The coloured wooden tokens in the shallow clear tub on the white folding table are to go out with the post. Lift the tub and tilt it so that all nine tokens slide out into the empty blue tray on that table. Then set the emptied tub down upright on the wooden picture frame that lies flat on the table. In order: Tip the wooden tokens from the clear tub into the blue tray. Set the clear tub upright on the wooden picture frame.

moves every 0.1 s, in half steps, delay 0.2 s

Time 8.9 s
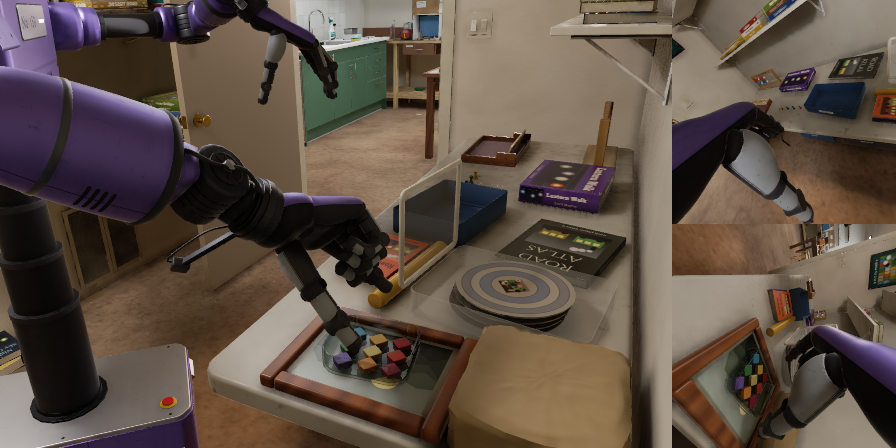C523 R509615433560577478535500594105t526492718i526671720m511576630r482571616l463568605e370496352 L471557627500600500405500470168t526519716i537318718m507317719r478316713l451319680e373508718

R494524503
R492526501
R492528499
R492532499
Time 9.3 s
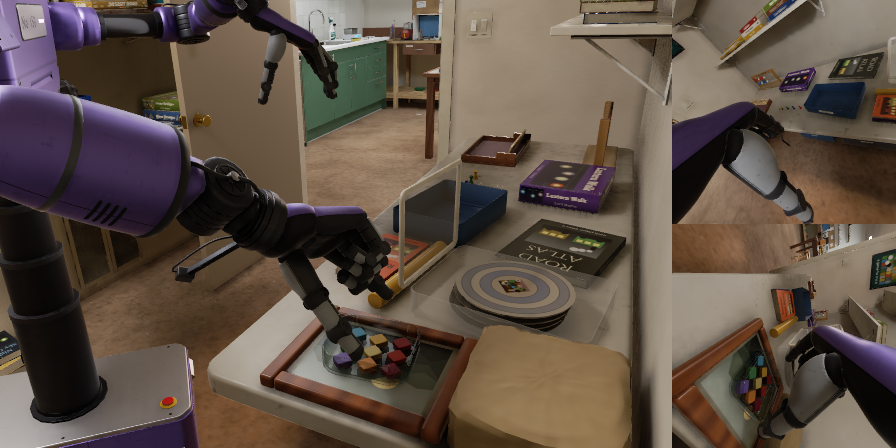C523 R510620434560577478535500594105t526492718i526671720m511576630r482571616l463568605e372502352 L471557627500600500405500470168t526519716i537318718m507317719r478316713l451319680e373508718

R492530499
R490528499
R492522499
R490518499
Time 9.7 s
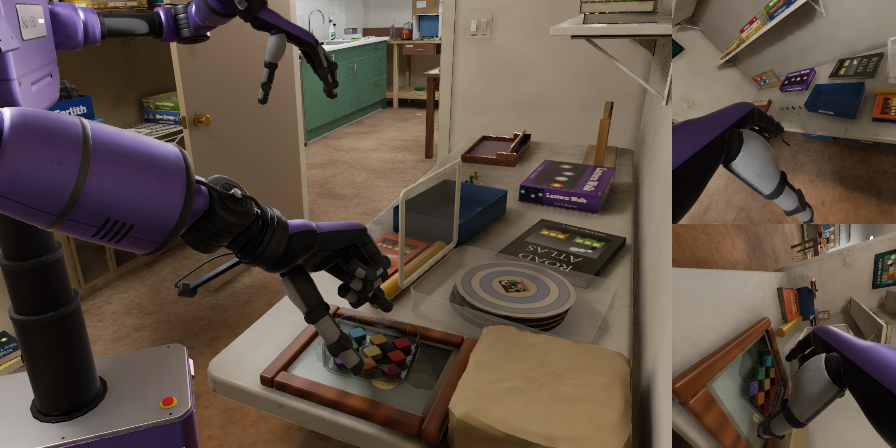C523 R510626434560577478534500594105t526492718i526671720m511576630r482571616l463568605e373505353 L471557627500600500405500470168t526519716i537318718m507317719r478316713l451319680e373508718

R490512499
hold
hold
hold
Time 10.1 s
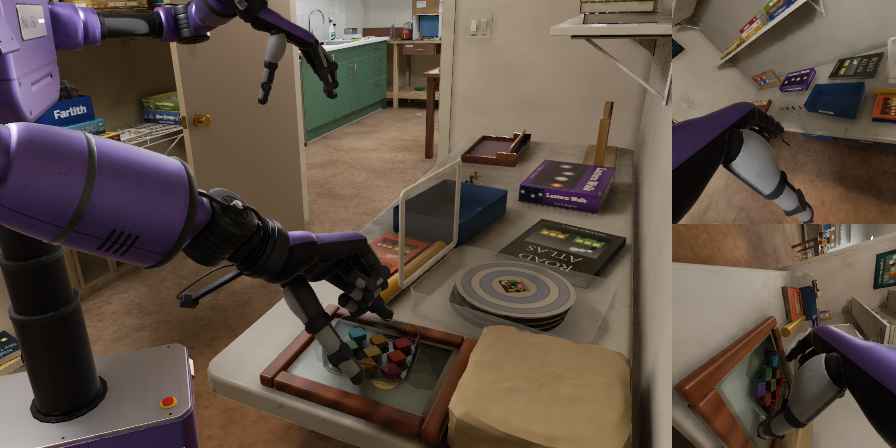C523 R510631434561576478534500594105t526492718i526671720m511576630r482571616l463568605e374508353 L471557627500600500405500470168t526519716i537318718m507317719r478316713l451319680e373508718

R492500497t500506500i500494500
Rt500512500i500489500
Rt500511500i500489500
Rt500511500i500490500
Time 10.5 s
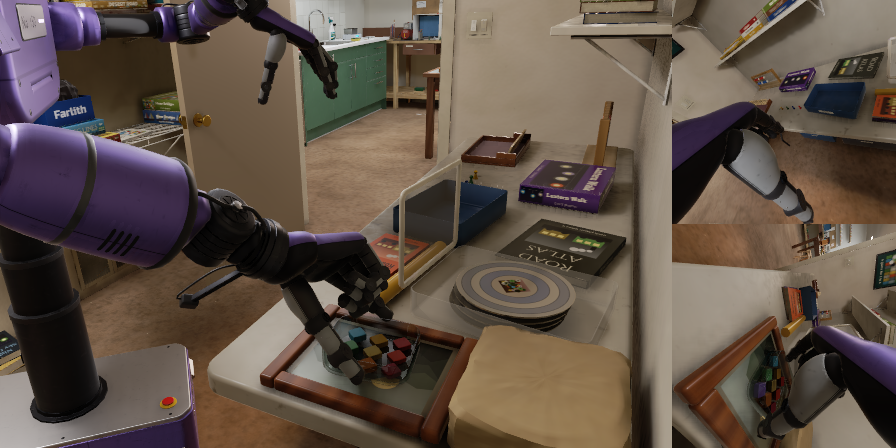C523 R510630434561576478534500594102t526494718i526669720m511576630r482571616l463568605e374508353 L471557627500600500405500470168t526519716i537318718m507317719r478316713l451319680e373508718

Rt499500500i500501500
Rt500504501i500497501m500500497r500500497l500500497
Rt500510501i500489501m500499494r500500495l501500495
Rt501517501i501483501r500500495l501501495
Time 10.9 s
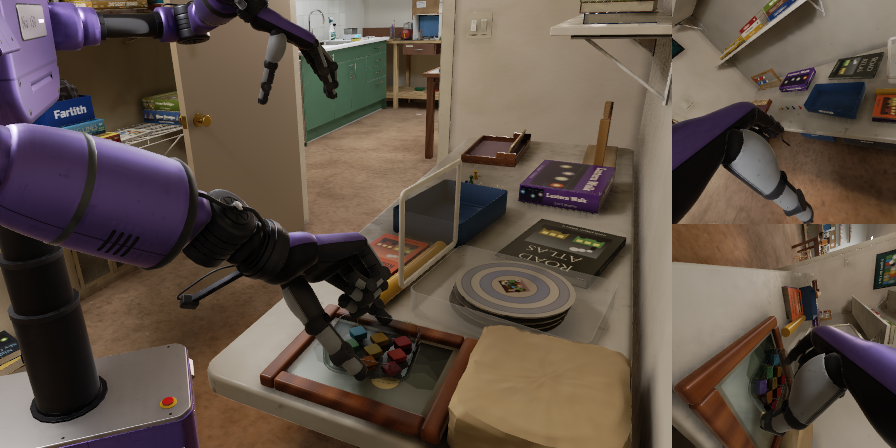C523 R510630434561576478534500594087t526504718i526660720m511576630r482571616l463568605e374508353 L471557627500600500405500470168t526519716i537318718m507317719r478316713l451319680e373508718

Rm500500494r500500495l501501496
Rt500517500i501484500m500500494r500501495l501501496
Rm500500494r500501495l501501496
Rm500500495r500501495l501501496
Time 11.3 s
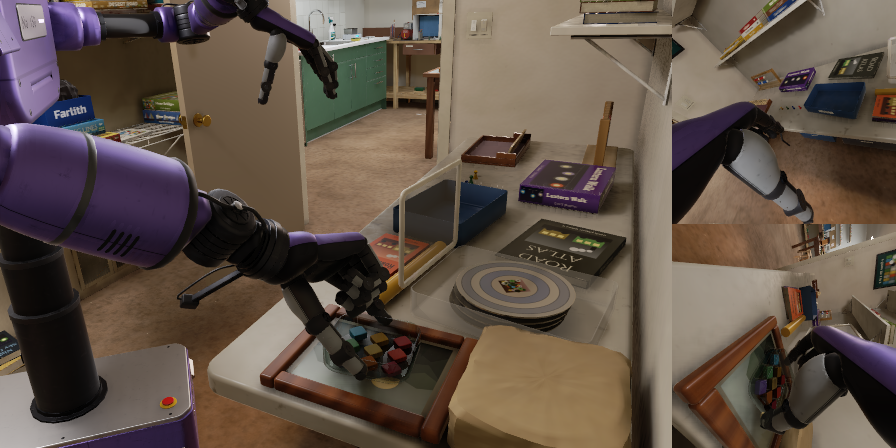C523 R510630434561576478534500594084t527506718i526657720m511576622r483570609l463569598e374508353 L471557627500600500405500470168t526519716i537318718m507317719r478316713l451319680e373508718

Rm500500495r500501495l500501496
Rm500500495r500501495l500501496
Rm500501495r499501496l500501496
R488498497r499502497l500501497
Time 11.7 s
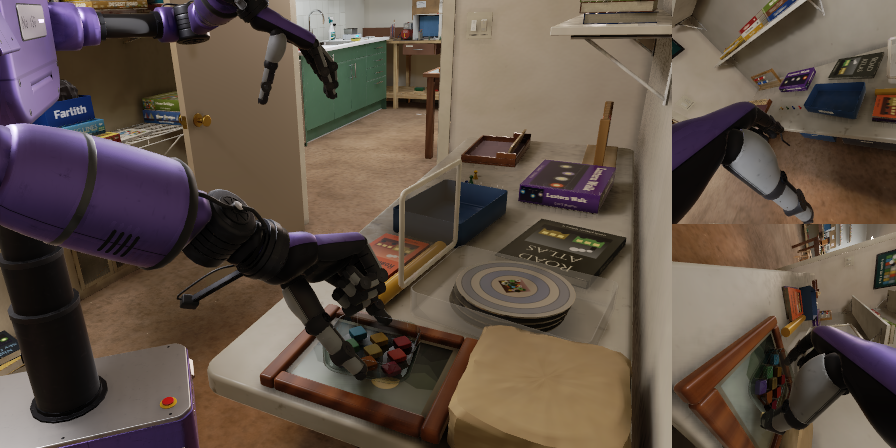C523 R510630434561576478534500594084t526507718i527657720m511576615r483571603l463571593e374508353 L471557627500600500405500470168t526519716i537318718m507317719r478316713l451319680e373508718

Rm500502497r499502498l500502498
hold
Rm500502499r500503498
hold
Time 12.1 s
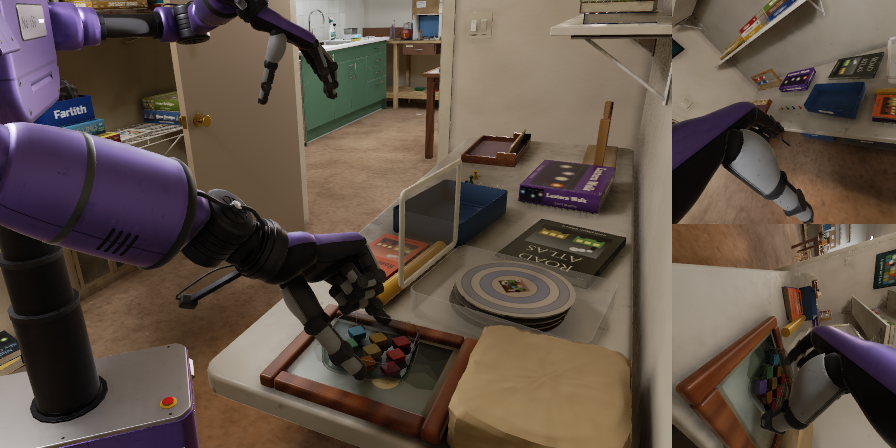C523 R510630434560577478534500594085t526507718i527657720m511578610r482573599l462573589e374508353 L471557627500600500405500470168t526519716i537318718m507317719r478316713l451319680e373508718

R492498499
R490488499
R490474499
R490450499
R490430501
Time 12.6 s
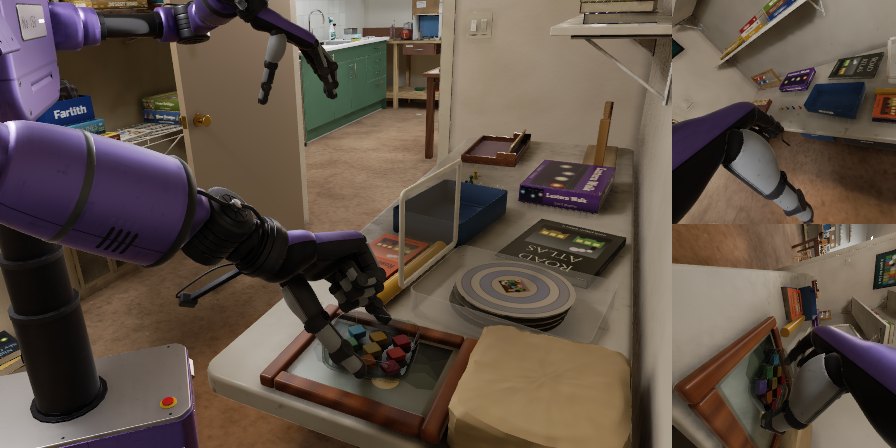C523 R510629434561576478534500594085t526507718i527657720m511579610r483575598l462574589e373507353 L471557627500600500405500470168t526519716i537318718m507317719r478316713l451319680e373508718

R485420507
R477420516
R478432518
R482446518
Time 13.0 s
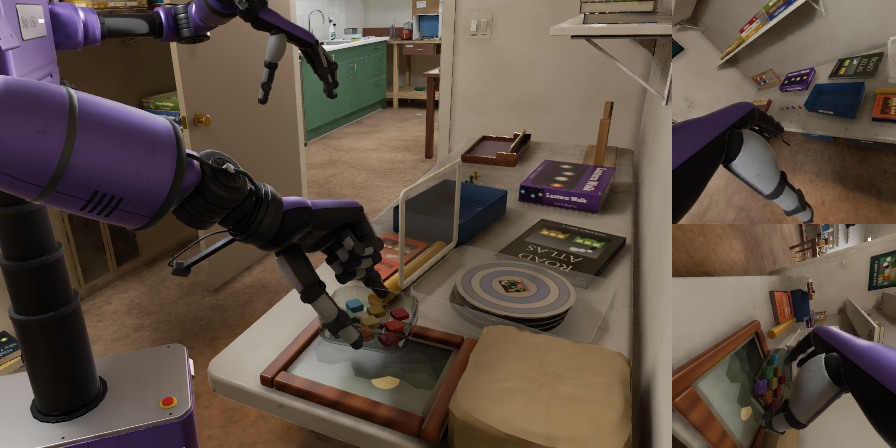C523 R508614435561576478534500594085t526507718i527657720m511579610r483576598l462574589e371498352 L471557627500600500405500470168t526519716i537318718m507317719r478316713l451319680e373508718

R487470511
hold
hold
R494500499
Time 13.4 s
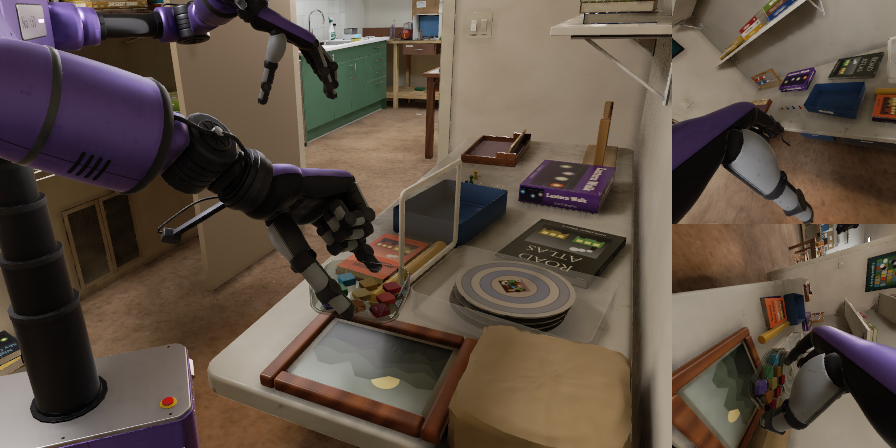C523 R506605438561576477535500594085t526507718i527657720m511579610r483576598l462574589e368491352 L471557628500600500405500470168t526519716i537318718m507317719r478316713l451319680e373508718

R494496501
R487494509
R476494520
R456492542
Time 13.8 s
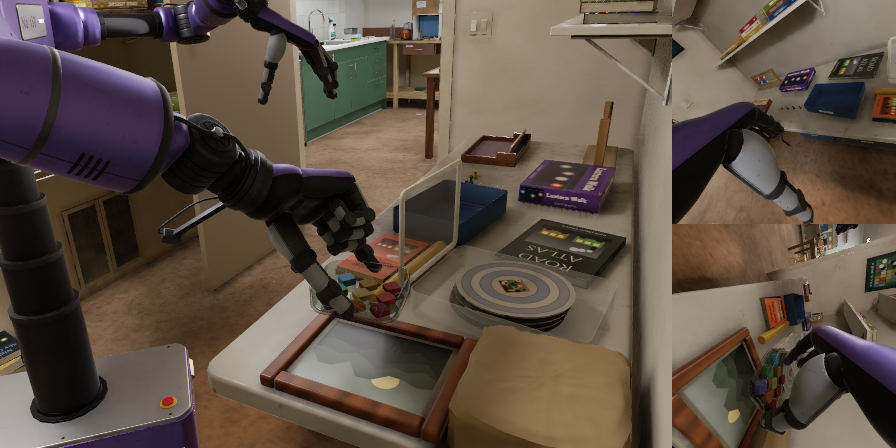C523 R506605438561576478535500594085t526507718i527657720m511579610r483576598l462574589e368490352 L471557627500600500405500470168t526519716i537318718m507317719r478316713l451319680e373508718

R440488566
R429484581
R427484585
R434486590500500500500
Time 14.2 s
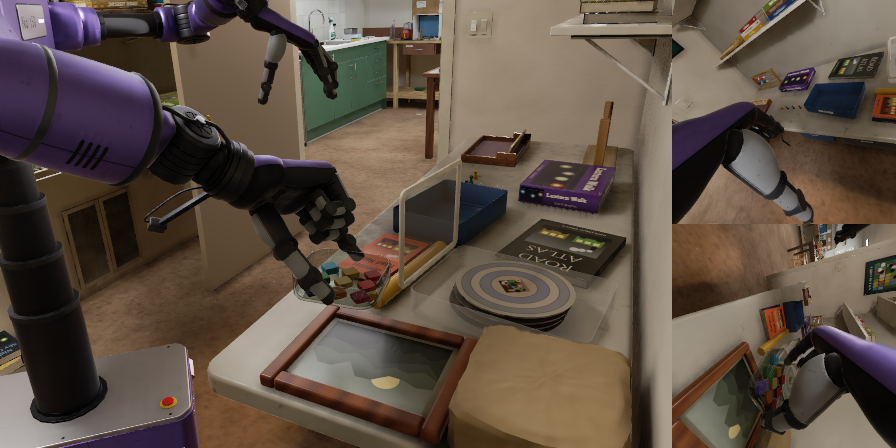C523 R495603451561576478535499594085t526507718i527657720m511579610r483576598l462574589e367492352 L471557627500600500405500470168t526519716i537318718m507317719r478316713l451319680e373508718

R440486594
R451488599
R461488602
R477490600
